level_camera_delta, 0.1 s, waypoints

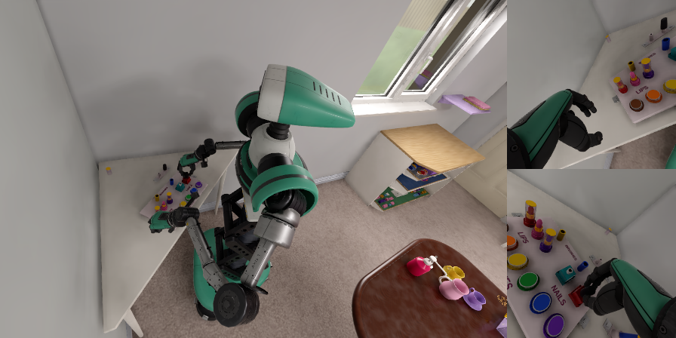R -145 947 826, 0 100 -1, -100 0 -8, 12, tips 14 32 124, 24 59 125, 6 59 125, -10 42 56, -22 42 51. L -166 897 477, 0 100 0, 96 0 -27, 38, tips 15 -21 125, 24 -73 126, 6 -73 126, -10 -40 66, -21 -39 60. Base. Camera 1019, 16 70 70, 97 -23 0

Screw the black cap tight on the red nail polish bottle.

R500500500501527500498t500499500i500501500m500501500r500501500l501499501 L499500500500500500501t500500500i500500500m500500500r500500500l500499499 B500500500
